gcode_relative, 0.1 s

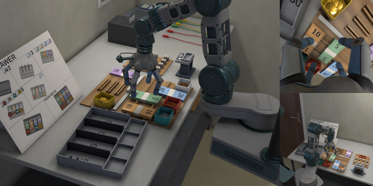R 517 97 88, 2 1 -100, 16 -99 0, 106, tips 0 -63 157, 63 0 157, 0 62 157, -62 0 157. Camera -261 1213 909, 49 -69 -53, -80 -60 4

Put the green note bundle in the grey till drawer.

G91 G1 X0.4 Y-10.2 Z-4.6 A0.2 B0.1 C1.2 S106.5
